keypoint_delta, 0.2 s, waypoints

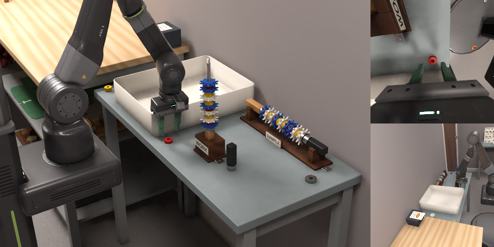R -84 927 1636, -7 99 14, -89 0 -46, 44. Base. Camera 979, -2 49 87, 100 4 0

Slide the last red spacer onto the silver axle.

R497520502499501499499501499 B500500500
